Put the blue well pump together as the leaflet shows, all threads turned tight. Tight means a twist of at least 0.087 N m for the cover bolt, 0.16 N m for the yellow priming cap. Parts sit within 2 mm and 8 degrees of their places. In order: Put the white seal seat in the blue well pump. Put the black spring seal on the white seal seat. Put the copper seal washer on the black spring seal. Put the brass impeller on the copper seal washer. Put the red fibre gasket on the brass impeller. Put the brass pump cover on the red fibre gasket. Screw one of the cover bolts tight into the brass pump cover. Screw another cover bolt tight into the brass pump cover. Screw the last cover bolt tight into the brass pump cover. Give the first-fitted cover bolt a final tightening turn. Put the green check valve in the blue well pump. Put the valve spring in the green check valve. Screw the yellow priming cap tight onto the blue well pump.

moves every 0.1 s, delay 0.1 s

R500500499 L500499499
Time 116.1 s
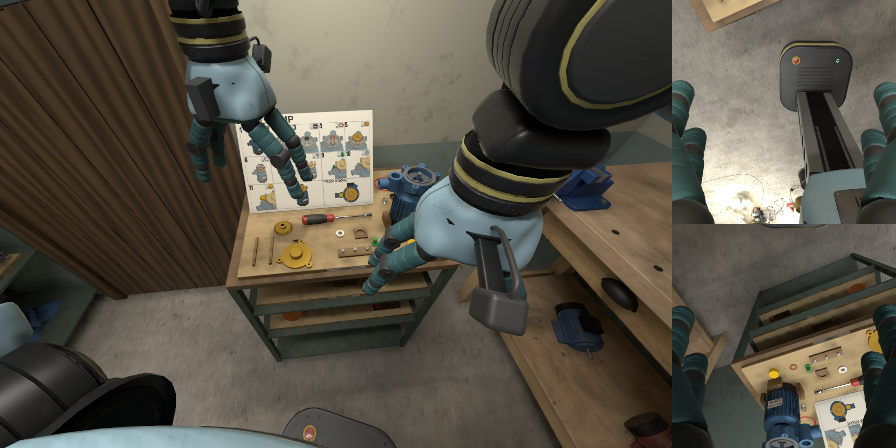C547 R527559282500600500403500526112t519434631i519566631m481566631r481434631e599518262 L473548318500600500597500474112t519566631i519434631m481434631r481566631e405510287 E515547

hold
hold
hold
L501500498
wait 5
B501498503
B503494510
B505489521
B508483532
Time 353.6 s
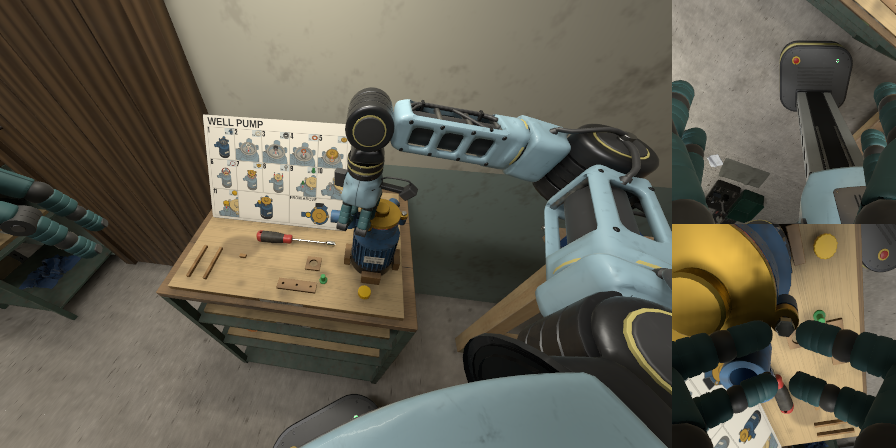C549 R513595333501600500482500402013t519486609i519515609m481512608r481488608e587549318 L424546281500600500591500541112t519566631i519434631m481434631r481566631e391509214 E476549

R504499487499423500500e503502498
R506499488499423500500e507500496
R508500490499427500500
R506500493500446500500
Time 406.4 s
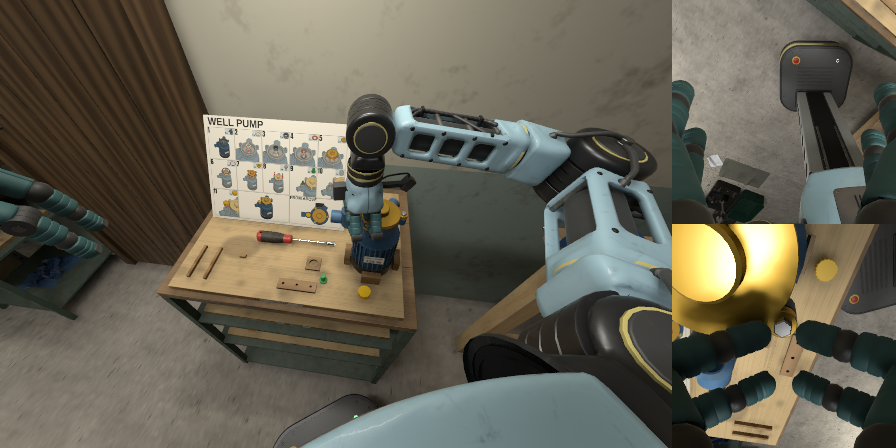C549 R513596330500600500533500406012t519486609i519514609m481513609r481487609e588550318 L424546281500600500591500541112t519566631i519434631m481434631r481566631e391509214 E476549

R507499489500427500500
R506500492500446500500
R504499495500468500500
hold
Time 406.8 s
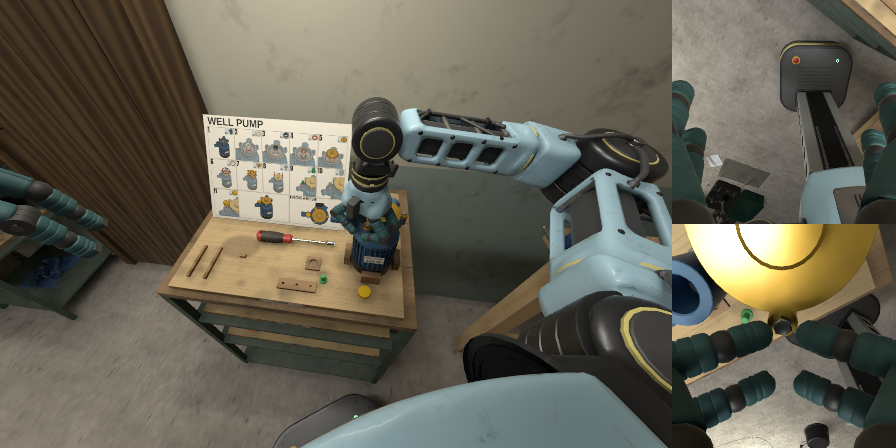C549 R515596328500600500583500445012t519486609i519514609m481514609r481487609e589550316 L424546281500600500591500541112t519566631i519434631m481434631r481566631e391509215 E476549

hold
hold
hold
R501500499500498500500t500505500i500495500m500495500r500505500
R501500499500495500500
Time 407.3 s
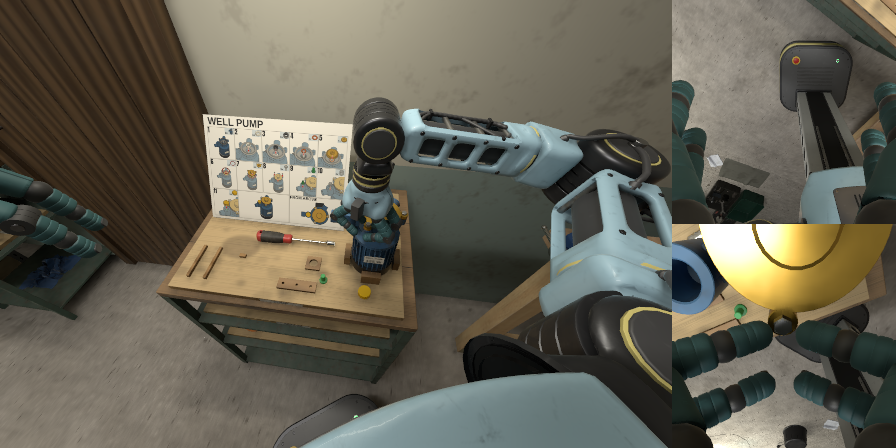C549 R515596328500600500586500448011t519487609i519514609m481514609r481487609e590550316 L424546281500600500591500541112t519566631i519434631m481434631r481566631e391509214 E476549

Rt500505500i500495500m500495500r500505500
R500500499500500500500t500505500i500495500m500495500r500505500
R498500501500519500500t500499500i500495500m500495500r500505500
R496500503500540500500t500501499i500499499m500499499r500501499
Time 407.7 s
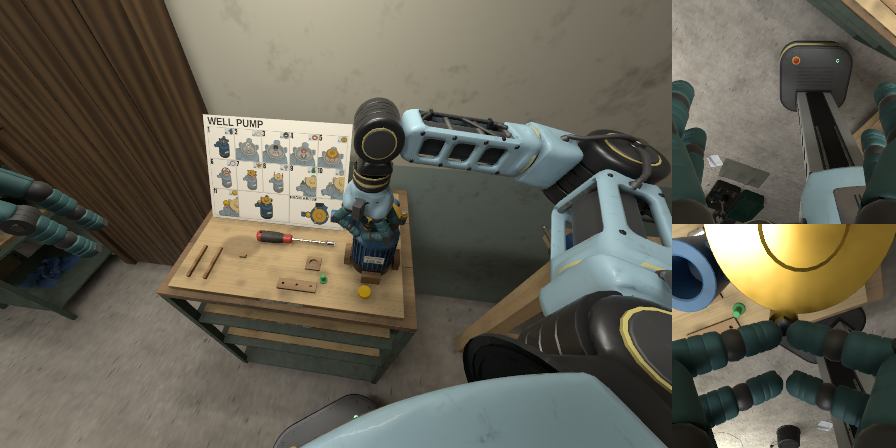C549 R515596328500600500587500450001t519492609i519509609m481508609r481493609e590551316 L424546281500600500591500541112t519566631i519434631m481434631r481566631e391509214 E476549

R494500505500556500500t500503497i500497497m500498497r500502497
R494500508500565500500e493498504
R495500509500567500500t500504498i500497498m500497498r500503498e493497504
R497500509501568500500i500496497m500497498r500503498e497496502
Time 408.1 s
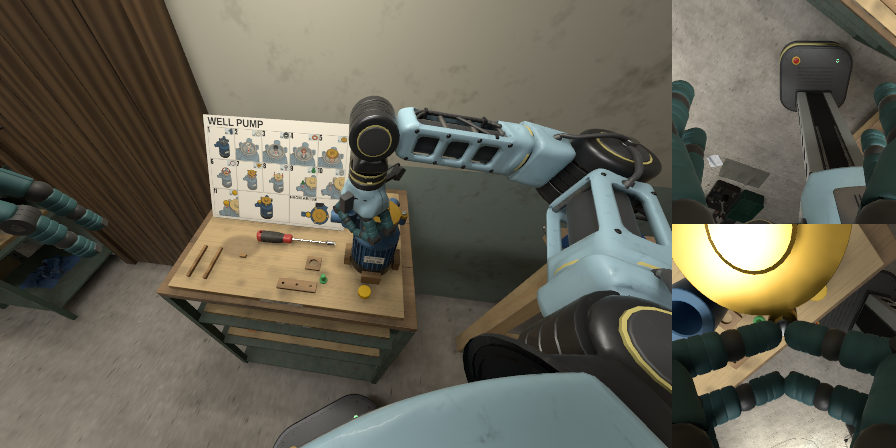C549 R513596330500600500546499411001t519492609i519508608m481507608r481494608e588550318 L424546281500600500591500541112t519566631i519434631m481434631r481566631e391509214 E476549

R500500510501568500500t500504498i500495497m500496498r500504498
R502500509501566500500i500494496m500496497r500504497
R502500506500549500500t500505497m500495497r500505497
Ri500493495r500505496
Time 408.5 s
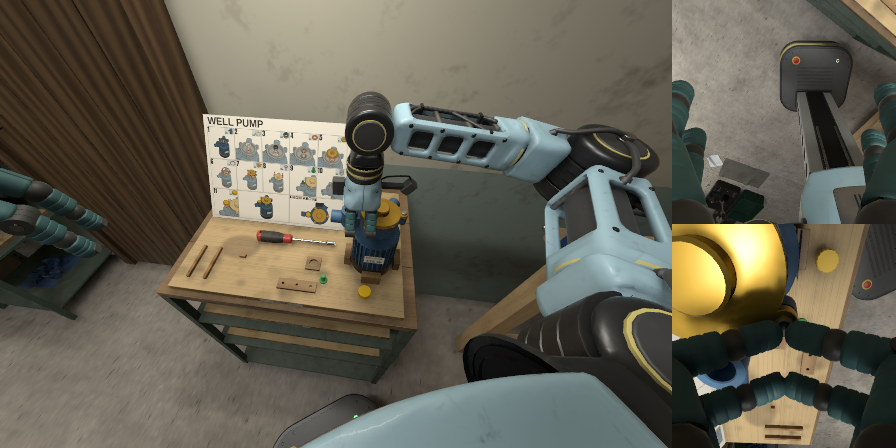C549 R513596333500600500477500403001t519492609i519508609m481506608r481494608e587550318 L424546281500600500591500541112t519566631i519434631m481434631r481566631e391509214 E476549

Rt500506496i500492495m500494496r500506496
hold
Ri500491493m500493495r500507495
hold
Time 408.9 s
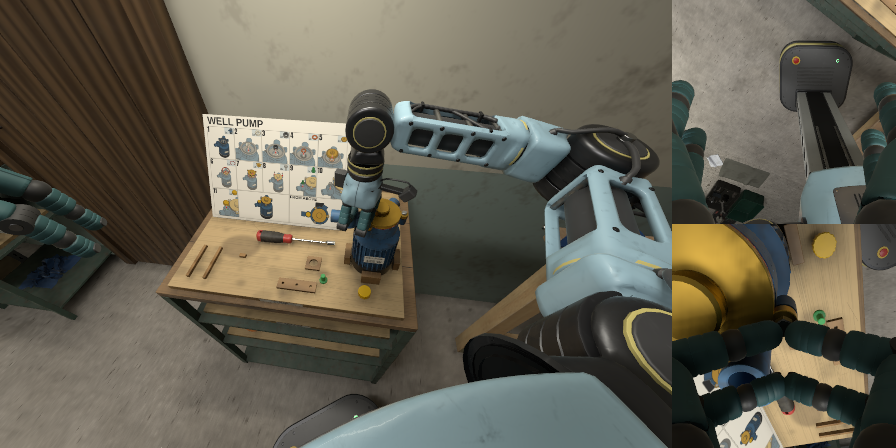C549 R513596334500600500461500408001t519492609i519508609m481506607r481495607e587550318 L424546281500600500591500541112t519566631i519434631m481434631r481566631e391509214 E476549

Rt500505496i500493495m500495496r500505496
R501500498500499500500t500502499i500498499m500498499r500502499
R500500498500495500500t500499500i500501500m500501500r500499500
R500500495500479500500t500496500i500504500m500503500r500497500
R499500492500461500500t500494500i500506500m500505500r500495500
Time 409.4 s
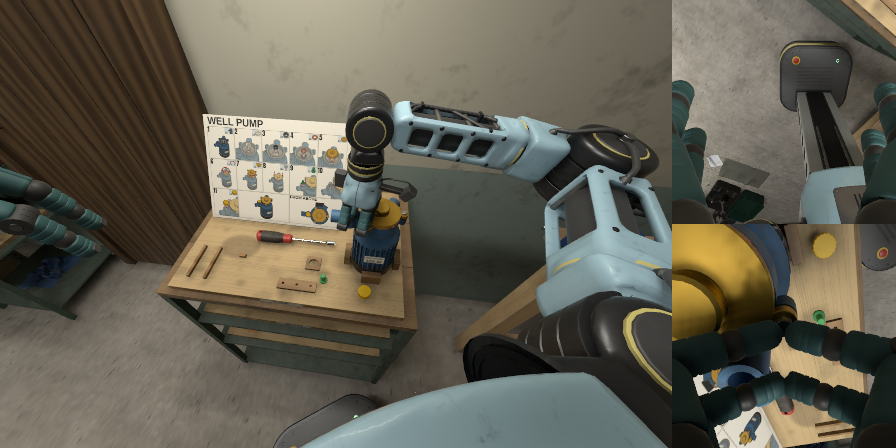C549 R513596334500600499466500406003t519490609i519509609m481507608r481493608e587550318 L424546281500600500591500541112t519566631i519434631m481434631r481566631e391509214 E476549

R499500490500447501500i500504500
R500500489500440501500t500498500m500504500r500495500e501499499
R502499489500437501500i500501500m500503501r500496501
R504499490500440500500
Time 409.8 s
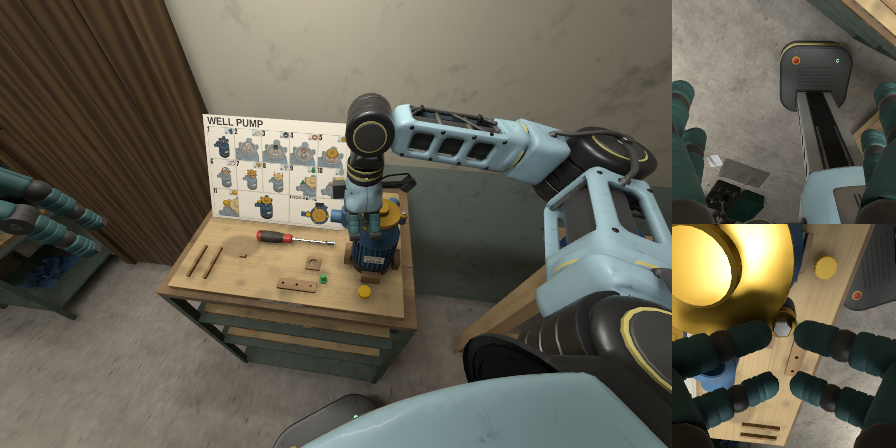C549 R513596331500600499525500403011t519486609i519513609m481512608r481488608e587550318 L424546281500600500591500541112t519566631i519434631m481434631r481566631e391509214 E476549

R504499493500456500500m500502501
R502499495500474500500
hold
hold
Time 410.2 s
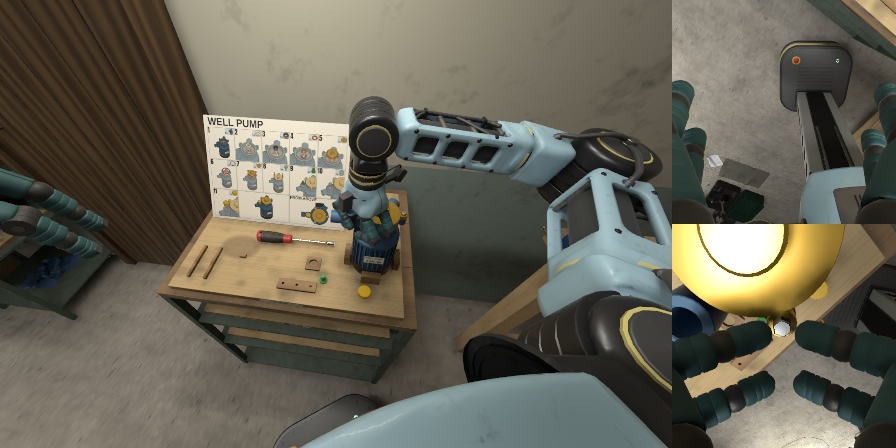C549 R513596329500600500559500419012t519486609i519514609m481514609r481486609e588551317 L424546281500600500591500541112t519566631i519434631m481434631r481566631e391509214 E476549

R500500499
hold
Rt500505500i500495500m500495500r500505500
R501500499501496500500
R501499498501492500500t500505500i500495500m500495500r500505500
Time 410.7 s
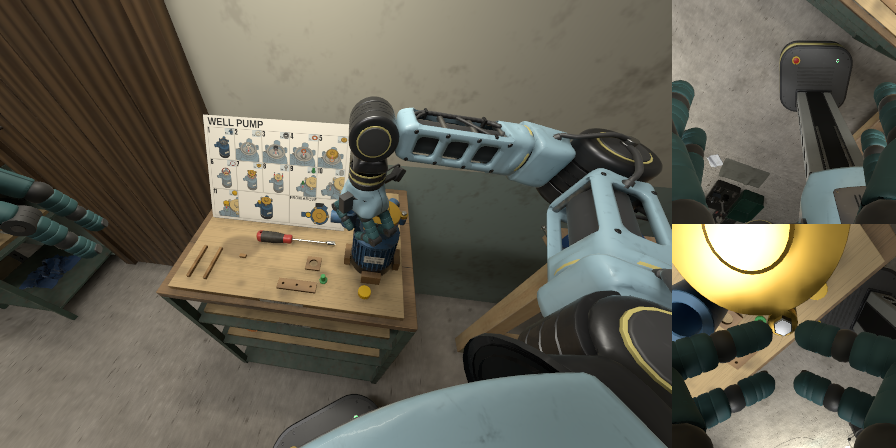C549 R513596329500600500560500420007t519489609i519512609m481512609r481488609e588551317 L424546281500600500591500541112t519566631i519434631m481434631r481566631e391509214 E476549

R501499498500492500500t500505500i500495500m500495500r500505500
R501499498500495500500t500499500i500495500m500495500r500505500
Rt500502498i500497498m500498498r500502498
Rm500498497r500502497
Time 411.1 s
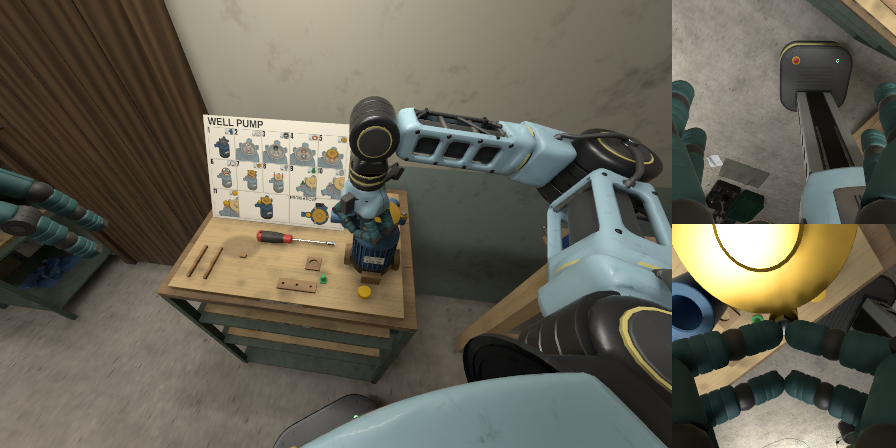C549 R514596329500600500566500425000t519491609i519508610m481507609r481493609e588551317 L424546281500600500591500541112t519566631i519434631m481434631r481566631e391509215 E476549

Rt500504498i500496497m500497497r500503497
R500500499500502500500t500505498i500495497m500496498
R500500500500510500500i500494496m500496498r500504498
R499500501500519500500t500505497m500496497r500504497
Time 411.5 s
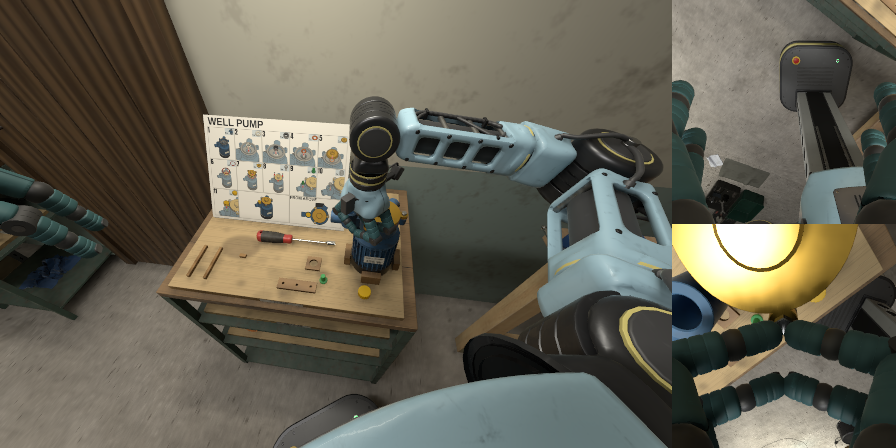C549 R513596329500600500564500423000t519492609i519508609m481506608r481494608e588551317 L424546281500600500591500541112t519566631i519434631m481434631r481566631e391509214 E476549

R499500502500523500500i500493495m500495497r500505497
R499500502500524500500
R499500502500523500500t500506496i500492494m500494496r500506496
R499500502500522500500i500491493m500494495
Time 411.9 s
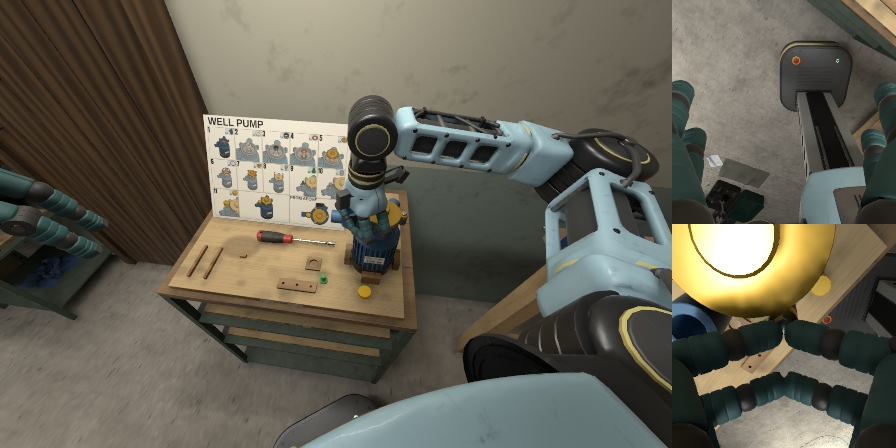C549 R513596330500600500543500410000t519492609i519508609m481506608r481494608e588551318 L424546281500600500591500541112t519566631i519434631m481434631r481566631e391509214 E476549

R500500502500522500500t500507495i500490492m500493495r500507495
R500500502500521501500e498496500
R500500502501521501500t500508494i500489491m500492494r500508494
R500500502501522501500
